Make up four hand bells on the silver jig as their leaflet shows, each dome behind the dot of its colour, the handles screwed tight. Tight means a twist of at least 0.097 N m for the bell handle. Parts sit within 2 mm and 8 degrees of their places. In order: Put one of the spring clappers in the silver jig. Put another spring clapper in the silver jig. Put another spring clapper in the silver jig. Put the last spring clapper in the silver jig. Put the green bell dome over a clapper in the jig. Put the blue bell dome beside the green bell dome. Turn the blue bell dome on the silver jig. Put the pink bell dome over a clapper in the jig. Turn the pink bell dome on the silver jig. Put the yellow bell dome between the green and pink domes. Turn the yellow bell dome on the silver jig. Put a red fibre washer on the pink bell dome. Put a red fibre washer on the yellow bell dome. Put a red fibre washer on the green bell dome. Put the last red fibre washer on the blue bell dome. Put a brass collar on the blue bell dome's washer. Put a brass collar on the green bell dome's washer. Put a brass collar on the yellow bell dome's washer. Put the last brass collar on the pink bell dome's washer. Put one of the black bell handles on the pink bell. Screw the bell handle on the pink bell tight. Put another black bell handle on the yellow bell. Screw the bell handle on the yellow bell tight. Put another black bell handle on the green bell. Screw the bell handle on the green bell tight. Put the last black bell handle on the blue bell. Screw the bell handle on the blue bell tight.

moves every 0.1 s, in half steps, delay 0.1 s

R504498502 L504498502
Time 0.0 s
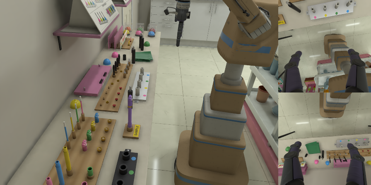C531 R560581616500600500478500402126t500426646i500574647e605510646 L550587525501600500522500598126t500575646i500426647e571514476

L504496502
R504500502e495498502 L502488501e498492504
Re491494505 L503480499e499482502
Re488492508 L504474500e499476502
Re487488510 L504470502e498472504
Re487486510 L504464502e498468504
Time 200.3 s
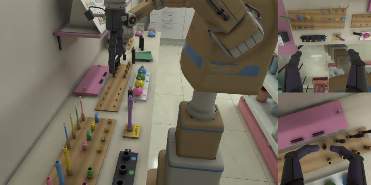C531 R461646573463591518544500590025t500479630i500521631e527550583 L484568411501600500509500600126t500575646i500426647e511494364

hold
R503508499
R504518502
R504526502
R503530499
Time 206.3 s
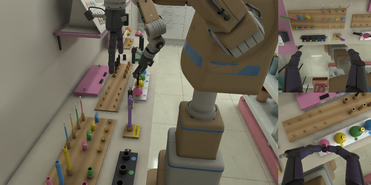C531 R500638518465591522552500586010t500486629i500512630e503537534 L483568410501600500509500600126t500575646i500426647e511494364

R502498501499474493500t500498500i500502500
R502498501497448488500t500498500i500502500
R504498502494432484500t500498500e528504624
R504496502493426482500t500499500i500502500
R504496502498422479500
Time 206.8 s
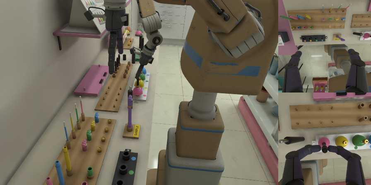C531 R500638518469595506514498599016t500483629i500515630e505537549 L483568410501600500509500600126t500575646i500426647e511494364

R502496501503420479500t500500501i500502501
R501496498503422479500
R502496496504422480500
R501496498510420482500
R501496498514424484500t500499500
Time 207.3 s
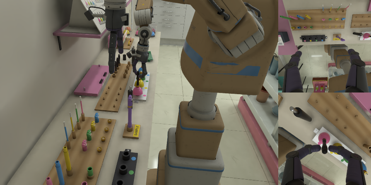C531 R501638517490599494443499582018t500483630i500517631e512535565 L484568411501600500509500600126t500575646i500426647e511494364

R503496499512434488500
R503496499510450491500t500505500i500495500
R502498501507470494500
Ri500495500
Rt500499500i500499500
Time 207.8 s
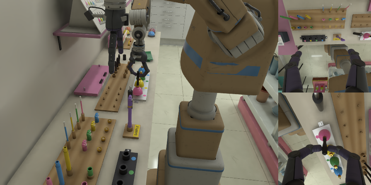C531 R501638518500600500412500547012t500486630i500514631e509532558 L483568411501600500509500600126t500575646i500426647e511494364

R502500501500508500500t500502498i500494497
R502500501500546500500t500505496i500489493e499502497
R502500501500588500500t500508495i500487492
R503498499499606502500
R504496500499610502500t500508496i500488494
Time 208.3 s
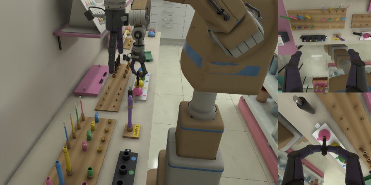C531 R500638518500600500441500581009t500486629i500512629e509533558 L483568411501600500509500600126t500575646i500426647e511494364

R504496500500610500500
R504498502500608500500
R502498501500608500500e502510505 Le496502505
R503498499500612500500
R503498499500610500500
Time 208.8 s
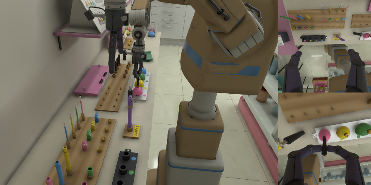C531 R501638518500600500541500591008t500487629i500512630e510537561 L484568411501600500509500600126t500575646i500426647e511494364

R503498499500608500500
R503498499500610500500
R503498499500610500500e500510500
R503498499500608500500
R503496499500608500500
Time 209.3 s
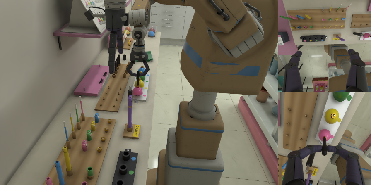C531 R501638518500600499599500510008t500487629i500512630e511541563 L484568411501600500509500600126t500575646i500426647e511495364

R502496501500610500500
R502498501500610500500
R502498501500610500500e500506500
R503498499500610500500e496494494
R503498499500612500500
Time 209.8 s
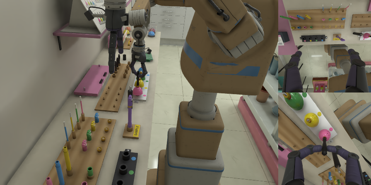C531 R501638518500600500568500426008t500487629i500512630e511544564 L484568411501600500509500600126t500575646i500426647e511495364

R501496498500608500500e498502495
R502496501500608500500
R502498501500610500500e499496497
R502498501500610500500e497490497
R502498501500610500500
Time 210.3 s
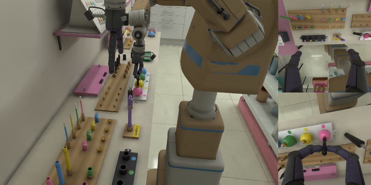C531 R501638518500600500459500409009t500487629i500512630e511544563 L483568411501600500509500600126t500575646i500426647e510494364

R503496499500608500500
R502496501500602500500
R502498501500562500500
R502498501500522500500
hold
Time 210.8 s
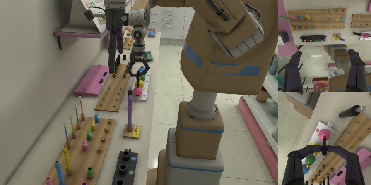C531 R500638518500600500406500465008t500487629i500512630e511546564 L483568411501600500509500600126t500575646i500426647e511495364

hold
R504496500499500502500t500504498i500493497
Rt500501500i500499500
R503496499t500498500i500502500
R503496499500492500500t500496500i500504500
R503496499500456500500
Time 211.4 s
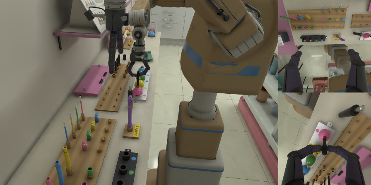C531 R501638518500600500406500466011t500486630i500513631e512546564 L484568411501600500509500600126t500575646i500426647e511495364

R503496499500414500500e496486494
R502498501500398500500i500502500
R502498501500396500500
R502498501500392500500
R503496499500392500500t500500501e496484494
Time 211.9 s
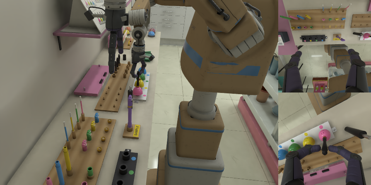C531 R501638518500600500445500416018t500482629i500517630e511544564 L483568411501600500509500600126t500575646i500426647e510494364

R503498499500392500500
R503498499500392500500
R503496499500394500500e495486491
R503496499500392500500
R502498501500394500500
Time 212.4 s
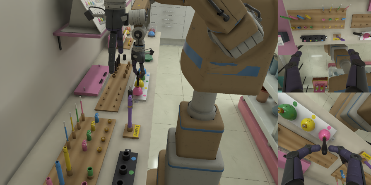C531 R501638517500600500553499415019t500482630i500517630e510540562 L483568411501600500509500600126t500575646i500426647e511495364

R502498501500394500500e496486489
R502496501500394500500
R503496499499394502500
R503498499499392502500
R503498499500392500500e496486489
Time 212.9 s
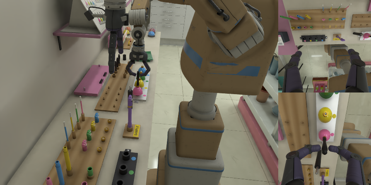C531 R501638517501600500600499499019t500482630i500517630e510536560 L483568411501600500509500600126t500575646i500426647e511495364

R502498501500394500500
R502498501500392500500
R504496502500394500500e500502500
R503496499500394500500
R503498499499394502500
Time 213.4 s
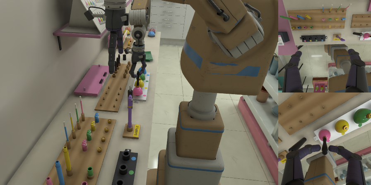C531 R501638518501600500560499580019t500482630i500517630e509534559 L483568411501600500509500600126t500575646i500426647e511495364

R503498499499390502500e501506503
R502498501500394500500
R502498501500394500500
R502498501500394500500
R503498499500400500500t500505500i500495500
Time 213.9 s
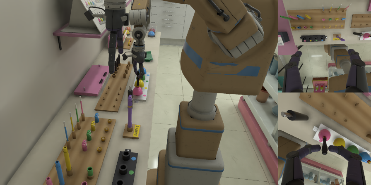C531 R501638517500600500454500589019t500482630i500517630e509533558 L483568411501600500509500600126t500575646i500426647e511495364

R502498501500438500500
R502498501500476500500t500505500i500495500
Rt500499500i500499500
R502498501500508500500t500502498i500495497
R502500501500548500500t500505496i500490494
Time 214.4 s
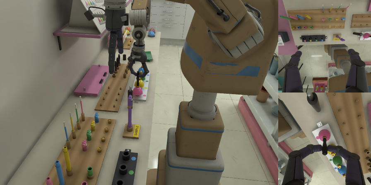C531 R501638517500600500418500557011t500486631i500514631e509532557 L483568411501600500509500600126t500575646i500426647e511495364

R504500502500588500500t500508494i500487492
R503498499500606500500t500507495e501510507
R503498499500610500500t500508496i500488494
R503496499500610500500
R504496502502608501500
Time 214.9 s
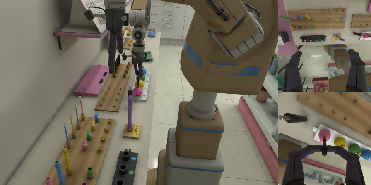C531 R501638517500600500481500598009t500487629i500512629e509535559 L483568411501600500509500600126t500575646i500426647e511495364

R503498499502610501500
R503498499499610502500e501510503 Le497502501
R504498500500610500500
R503496499500608500500
R503498499500608500500
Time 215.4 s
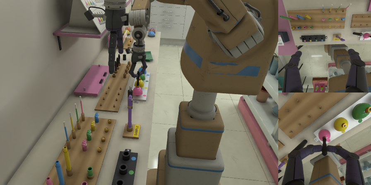C531 R501638518500600500576500565008t500487629i500512630e510539561 L484568411501600500509500600126t500575646i500426647e511495364

R503498499500610500500
R502496501500610500500
R503498499500610500500e500506500
R503498499500608500500
R503496499500608500500
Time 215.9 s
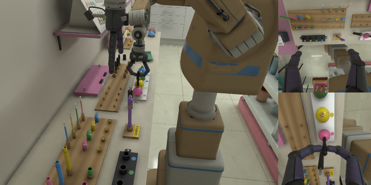C531 R501638517500600500595500468008t500487629i500512630e511542563 L484568411501600500509500600126t500575646i500426647e511495364

R503496499500612500500
R502498501500610500500e501510498
R500498500500610500500e496492494
R502498501500610500500
R503496499500610500500
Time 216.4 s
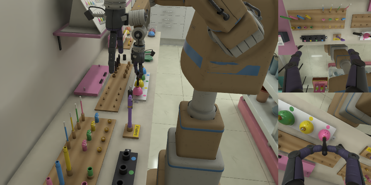C531 R501638517500600500520500402008t500487629i500512630e511544563 L483568411501600500509500600126t500575646i500426647e511495364

R503496499500608500500e501508498
R502498501500612500500e498494495
R500498500500610500500
R502498501500610500500e501506503
R504496502500604500500
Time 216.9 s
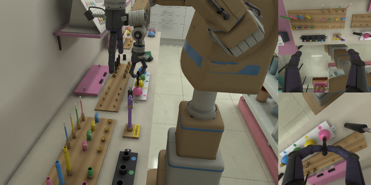C531 R500638517500600500426500433008t500487629i500512630e511545563 L483568411501600500509500600126t500575646i500426647e510494364

R504496502500564500500
hold
R503498499499504502500
hold
hold
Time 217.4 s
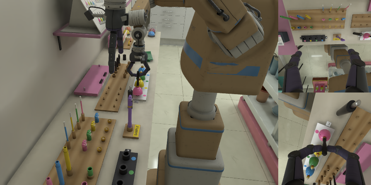C531 R501638517500600500403500477008t500487629i500512630e512546564 L483568411501600500509500600126t500575646i500426647e511495364

R502496501501498498500t500506497i500490495
R502494501t500502499i500496498
Rt500499500i500501500
R503496499500492500500t500497500i500503500
R503496499500454500500t500496500i500504500
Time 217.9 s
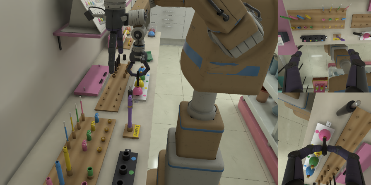C531 R501638517500600500403500477010t500486630i500513630e512546564 L483568411501600500509500600126t500575646i500426647e511495364

R502496501500412500500t500497499e496488494
R502498501500392500500
R503498499500390500500
R503498499500390500500t500500501i500501500e495486491
R503498499500390500500
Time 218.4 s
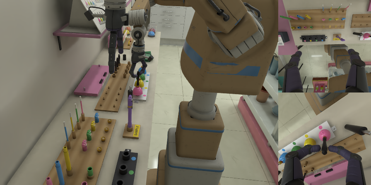C531 R501638518500600500437500422018t500482629i500517630e511543563 L484568411501600500509500600126t500575646i500426647e510495364

R503496499500388500500
R502496501500390500500e496486494
R502498501500390500500
R503498499500388500500
R503496499500388500500e496482494
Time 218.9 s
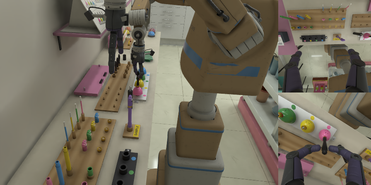C531 R501638517500600500545500411019t500482630i500517630e510540561 L484568411501600500509500600126t500575646i500426647e511495364

R503498499500390500500
R502498501500392500500
R504498502500392500500
R502496501499390502500e498484490
R502496501499390502500
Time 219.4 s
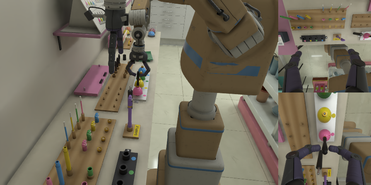C531 R501638517500600500600500495019t500482630i500517630e509536560 L483568411501600500509500600126t500575646i500426647e510495364

R503498499500390500500e499496497
R503498499500390500500
R503498499500392500500
R503496499500392500500e499500497
R502498501500392500500e501508507
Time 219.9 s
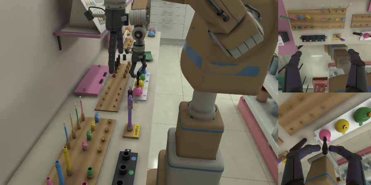C531 R501638517500600500554500584019t500482630i500517630e509533558 L483568411501600500509500600126t500575646i500426647e511495364

R502498501500390500500
R502498501500390500500
R502498501500392500500e500504500
R504498502500390500500
R504498500500400500500t500505500i500495500
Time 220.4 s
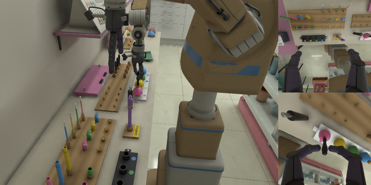C531 R501638517500600500454500589019t500482630i500517630e509534558 L483568411501600500509500600126t500575646i500426647e510495364

R503496499500438500500
R502498501500478500500t500505500
Rt500499500i500499500
R502500501500508500500t500502498i500495497
R502500501500546500500t500505496i500490494
